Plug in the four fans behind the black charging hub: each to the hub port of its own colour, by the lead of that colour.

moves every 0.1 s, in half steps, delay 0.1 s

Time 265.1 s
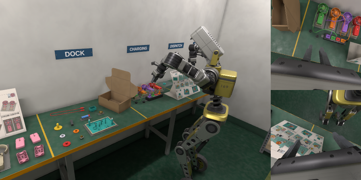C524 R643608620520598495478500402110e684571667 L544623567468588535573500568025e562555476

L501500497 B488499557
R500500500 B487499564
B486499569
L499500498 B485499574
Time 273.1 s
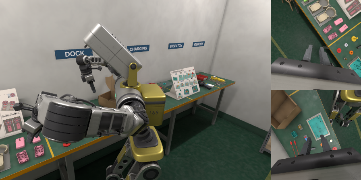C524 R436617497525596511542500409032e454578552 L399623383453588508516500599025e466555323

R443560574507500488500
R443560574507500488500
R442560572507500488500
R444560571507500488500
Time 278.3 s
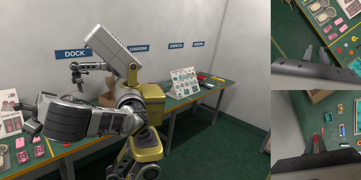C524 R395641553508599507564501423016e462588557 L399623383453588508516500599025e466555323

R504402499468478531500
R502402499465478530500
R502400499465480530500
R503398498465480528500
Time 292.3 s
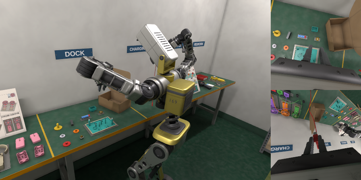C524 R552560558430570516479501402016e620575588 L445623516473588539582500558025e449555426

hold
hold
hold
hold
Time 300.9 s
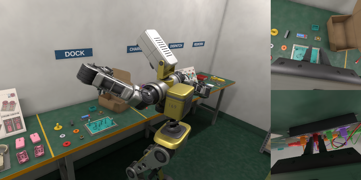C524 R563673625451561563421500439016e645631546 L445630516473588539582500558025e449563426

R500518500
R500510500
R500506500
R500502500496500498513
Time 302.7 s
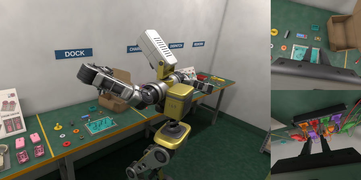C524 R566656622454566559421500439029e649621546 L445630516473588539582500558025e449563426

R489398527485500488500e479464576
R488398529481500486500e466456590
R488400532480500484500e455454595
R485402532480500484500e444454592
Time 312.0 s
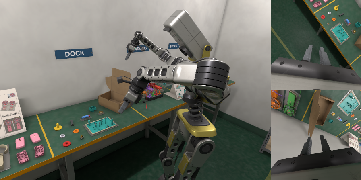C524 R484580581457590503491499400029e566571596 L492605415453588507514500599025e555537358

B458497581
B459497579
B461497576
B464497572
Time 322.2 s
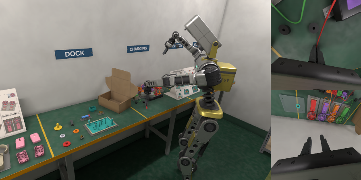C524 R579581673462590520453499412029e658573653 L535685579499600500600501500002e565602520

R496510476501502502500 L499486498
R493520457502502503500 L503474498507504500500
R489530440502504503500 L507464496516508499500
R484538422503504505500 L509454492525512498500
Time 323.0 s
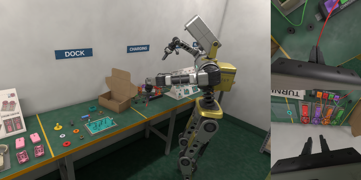C524 R574593649458587525448500414026e660574653 L537672576502597524599501487002e548594496

R459548409503504508500 L519450485544526487500
R456546412502506506500 L519452485543526486500
R453544411503506505500e400468504 L519452482542526484500
R455544410503506505500 L518454481541526482500
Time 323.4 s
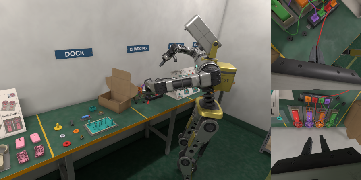C524 R566603630455584529445500416026e648570655 L541661573517583553595500469002e545596475

R458540408504506507500 L516456480541526482500
R468540404503504505500 L514456481542526480500
R475540401502504506500 L514456481541526478500
R487540401502504506500e374492444 L515456483538526475500
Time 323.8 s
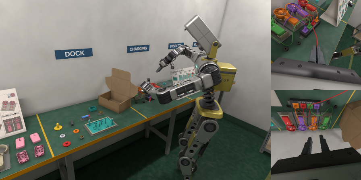C524 R557612609453582534442500419026e621565652 L544651568539560570587500451002e549606464

R498540398503504505500 L515456483537526473500
R510542400503506505500 L515454483537524473500
R518544400503506505500e385500399 L512456482535524472500
R521548402503506505500e395480380 L512464485530524473500
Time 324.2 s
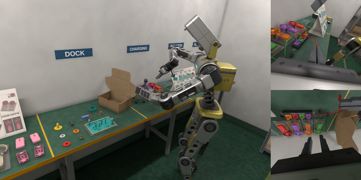C524 R556621588451579538439500421026e594565637 L547641564561530573577500436002e553613465

R519550406503506505500e409480366 L514474488524520475500
R519556409503506505500e425512365 L511484495518514481500
R514558412504506507500e441528371 L510494501511510488500
R509560422503504505500e461528379 L506502506506506494500
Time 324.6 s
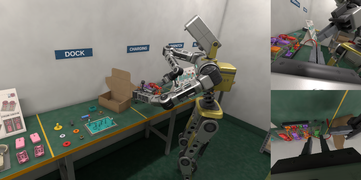C524 R560632567450575543435500424026e574564610 L550635562574504567567500426002e555617472

R501556437503504505500 L503506505
R497546456
R496536476501500502500
R496522491500500500500
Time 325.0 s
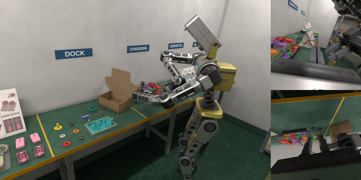C524 R561644554449572546433500426026e568572589 L551635563576500565565500424002e556618475

R496512498 L498500501
hold
R498502501
hold
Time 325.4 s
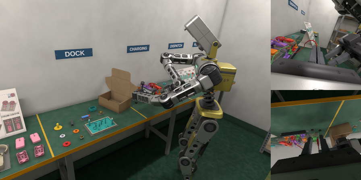C524 R560647552449572547433500426026e567574587 L550635563576500565565500424002e556617475

hold
hold
R496500505501498502500
R491500511501494502500
R483502518501492502500
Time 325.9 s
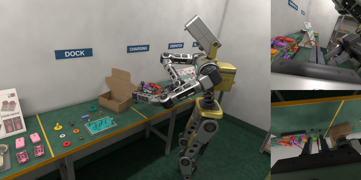C524 R560647553448572546433500426026e567574587 L550635563576500565565500424002e556617475

R479504523502490503500
R474504527502488503500
R470502527502488503500
R472502523
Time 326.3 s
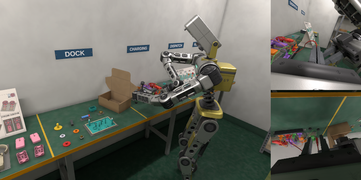C524 R555648558443570543439500421026e568571592 L550635563576500565565500424002e556617475

R476500518
R484500513
R491500508
hold
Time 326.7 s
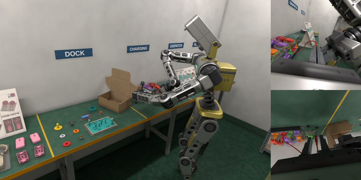C524 R550648562441569542441500419026e569569597 L550635563576500565565500424002e556617475

hold
R500500500500498500474
hold
hold
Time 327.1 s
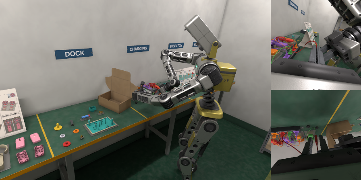C524 R550648562441569542442499419008e569569597 L550635563576500565565500424002e556617475

hold
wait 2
L500500500500500500510
hold
hold
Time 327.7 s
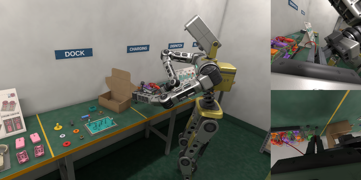C524 R550648562441569541442499419007e569569597 L550635563576500565565500424012e556617475

hold
L498500497
L492500491
L478500481
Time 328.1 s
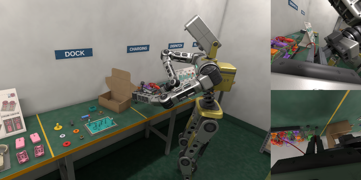C524 R550648562441569541442499419007e569569597 L550635562576500565565500424012e555617475

L464500471
L457500464
L456500462
L462500468
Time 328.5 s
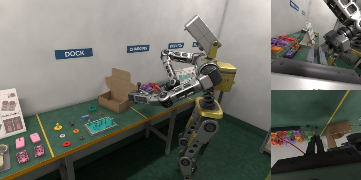C524 R550648562441569541442499419007e569569597 L542635556576500565565500424012e554615476

L476500478
L487498487
hold
hold
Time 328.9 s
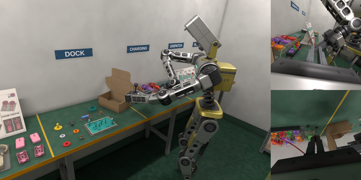C524 R550648562441569541442499419007e569569597 L537635551576500565565500424012e552613477

hold
R503496508500506500500
R506492520500512500500
R511486538500520500500e506488520
R516482557500530500500e510486529
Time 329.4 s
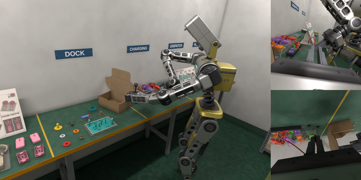C524 R550647564443569544439499421007e569569598 L537635551576500565565500424012e552613478

R522482577499540498500e517490551
R527486588499546498500e522494562
R528490597499550498500e527494563
R529494598499550498500
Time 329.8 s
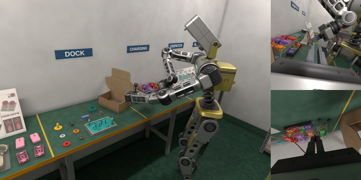C524 R555644579457570557419499441007e573566609 L537635551576500565565500424012e552612478

R529496598500550500500
R529498598500550500500
R529502598497550499500
R529504598497550499500
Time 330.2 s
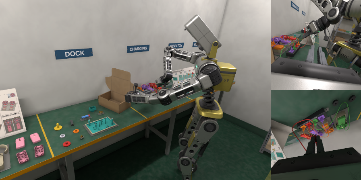C524 R561643601482571568403499475007e581566624 L537635551576500565565500424012e552612478

R529506598500550500500e553494558
R529506598500548500500
R528508597498548501500
R531512597497550499500 L500502500
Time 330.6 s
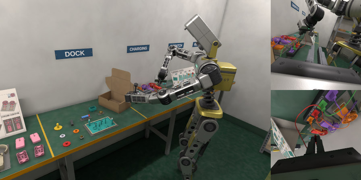C524 R567644622508572569401499512007e593566637 L537635551576500565565500424012e553612478

R528516597500550500500
R527520595500548500500
R527526592498548501500e544528526
R527532588498548501500e538530521
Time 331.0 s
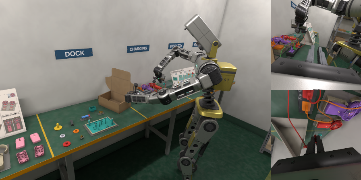C524 R574648643533573560412500548007e605568645 L537635551576500565565500424012e553612478

R523538578498544501500
R516542561500536500500
R511540543501526502500
R506534527501518502500
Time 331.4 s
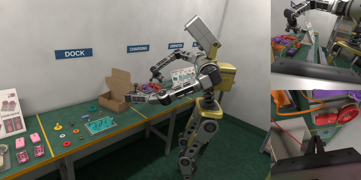C524 R579656660550574546432500574007e610575648 L537635551576500565565500424012e552613478

R500524514
R497516507500502500500
R498508504e506512501
R499504503e506510501
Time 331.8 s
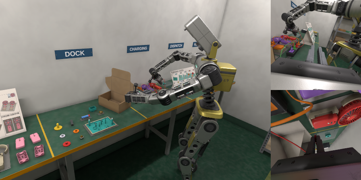C524 R579661664553574542439500579007e608578647 L537635551576500565565500424012e552613478

Re506504501
hold
hold
hold
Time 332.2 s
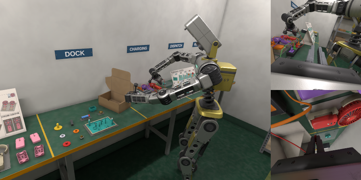C524 R579662664553574541439500579007e609580647 L537635551576500565565500424012e553612478

hold
R492502510
R481502522
R472504533
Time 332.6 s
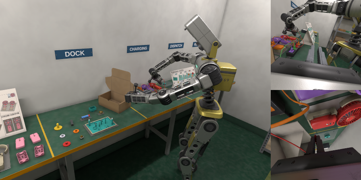C524 R578662666553574541439500579007e608580647 L537635551576500565565500424012e552612478

R468508538
R467512541
R470512539
R479512526
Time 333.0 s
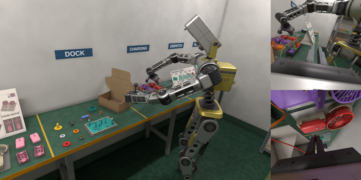C524 R571664674554574541439500579007e602583643 L537635551576500565565500424012e552612478

R489512512
R495512503
R498514501
R500514500
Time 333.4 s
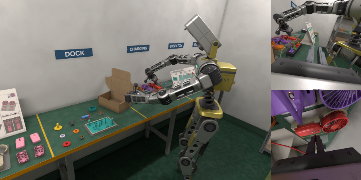C524 R569667677553574541439500579007e599587640 L537635551576500565565500424012e552612478

R500514500
R500514500
R502516496
R502516499
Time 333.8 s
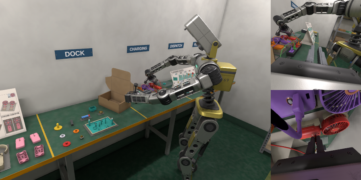C524 R569669677553573542439499579007e598589639 L537635551576500565565500424012e552612478

R502522499
R502524499
R502524499
L499500503499500498500
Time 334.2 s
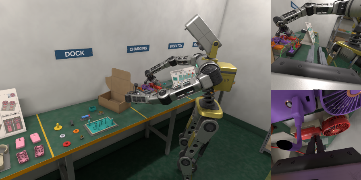C524 R569670677554573542439499579007e597590638 L537635551576500565565501424012e552612478

hold
hold
R502516499
R502508499
R502504499
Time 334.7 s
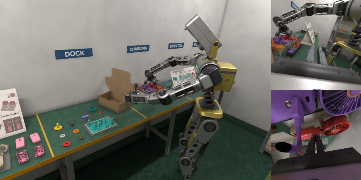C524 R569670677554573542439499579007e597591637 L538635551576500565565500424012e553612478

R502502499497500502513 L498500501
hold
hold
hold
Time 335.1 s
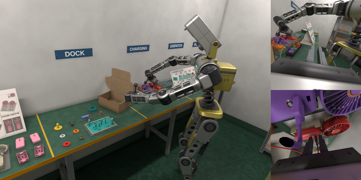C524 R569671677553574541439500579020e598590639 L537635551576500565565500424012e552612478

hold
hold
R498494497
R493488493 L500500500500500500504
R488476489
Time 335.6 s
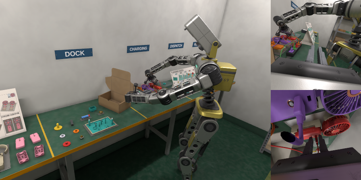C524 R569670676553574541439500579020e598589639 L537635551576500565565500424012e552612478

R485462484500498500500 L500500500500500500503
R486442478500496500500
R487426473500494500500 L500500500500500500504
R490416463498490501500
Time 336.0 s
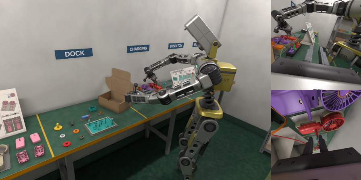C524 R566660672552574542437500578020e598584640 L537635551576500565565500424023e552612478

R495414453498486501503 L500500500500500500503
R498420439497482502500
R498428427497478502505 L500500500500500500504
R495436417495476503500e513460506
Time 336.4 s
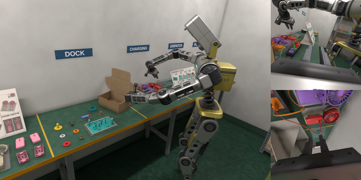C524 R565642661545576547428500570025e604573645 L537635551576500565565500424030e552612478

R495442410495474503500e504464499 L500502500500500500503
R496444407494472502500e497470495
R496446407494472502505e492468491 L500500500500500500504
R495452417496474501500e486460486
